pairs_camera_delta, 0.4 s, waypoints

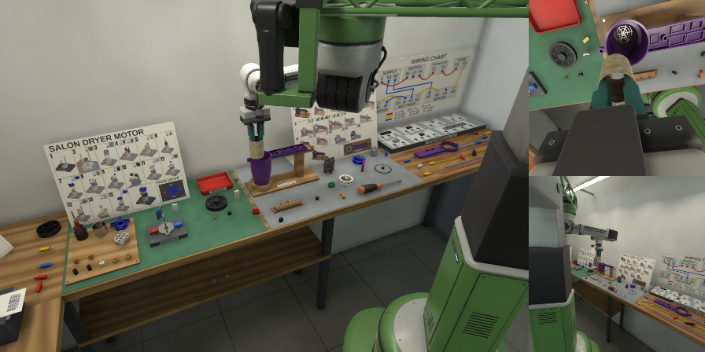R -29 -130 1210, 3 83 55, 92 -23 30, 22. Base. Camera 793, -3 -83 -55

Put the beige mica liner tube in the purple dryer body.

position x=+12 y=-15 z=+36 rotation rx=-0.3 ry=-0.5 rz=-0.2 grip=+3 | base forward=+0 left=+0 turn_left=-0.1
